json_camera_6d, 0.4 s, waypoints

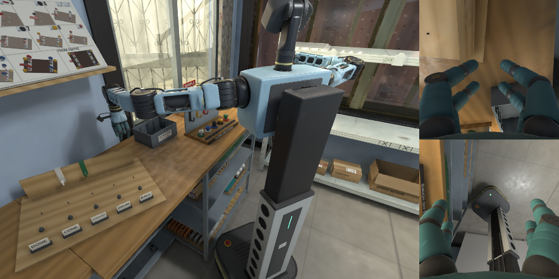R 425 -263 1219, -1 86 52, 95 17 -28, 112, tips 19 -66 131, 19 66 131, -19 66 131, -19 -66 131. L -441 -25 1037, 0 86 52, -66 -39 65, 29, tips 19 23 131, 19 -23 131, -19 -23 131, -19 23 131. Base. Camera 676, 0 -86 -52
{"right": {"position": [0.425, -0.263, 1.219], "rotation": [0.327, -0.486, 0.810, 0.945, 0.173, -0.277], "gripper": 0.112, "thumb": [0.019, -0.066, 0.131], "index": [0.019, 0.066, 0.131], "middle": [-0.019, 0.066, 0.131], "ring": [-0.019, -0.066, 0.131]}, "left": {"position": [-0.441, -0.025, 1.037], "rotation": [-0.754, 0.339, -0.563, -0.657, -0.389, 0.646], "gripper": 0.029, "thumb": [0.019, 0.023, 0.131], "index": [0.019, -0.023, 0.131], "middle": [-0.019, -0.023, 0.131], "ring": [-0.019, 0.023, 0.131]}, "base": [0.000, 0.000, 0.000]}

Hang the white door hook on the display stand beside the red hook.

{"right": {"position": [0.424, -0.263, 1.218], "rotation": [0.327, -0.486, 0.810, 0.945, 0.173, -0.277], "gripper": 0.112, "thumb": [0.019, -0.066, 0.131], "index": [0.019, 0.066, 0.131], "middle": [-0.019, 0.066, 0.131], "ring": [-0.019, -0.066, 0.131]}, "left": {"position": [-0.442, -0.024, 1.037], "rotation": [-0.754, 0.338, -0.564, -0.657, -0.389, 0.646], "gripper": 0.029, "thumb": [0.019, 0.023, 0.131], "index": [0.019, -0.023, 0.131], "middle": [-0.019, -0.023, 0.131], "ring": [-0.019, 0.023, 0.131]}, "base": [-0.063, 0.100, -0.037]}
